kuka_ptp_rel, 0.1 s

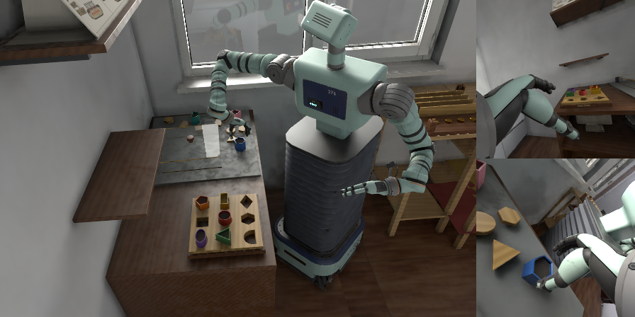R joints 2 88 -18 126 140 -104 -86, 224 -357 92, 0 0 -100, -88 48 0, 61, tips 13 2 105, 20 76 105, 6 76 105. L joints -24 19 24 135 117 -67 -8, 308 248 163, 27 -74 -62, -84 14 -53, 81, tips 13 10 103, 18 -89 104, 3 -90 105. Torso joints 205. Base. Camera 1148 552 1005, -55 -55 -63, -67 74 -6

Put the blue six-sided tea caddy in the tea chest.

R: PTP_REL {A1 -0.04, A2 0.02, A3 0.02, A4 0.00, A5 -0.01, A6 0.04, A7 -0.05}
R: GRIP(61.6)
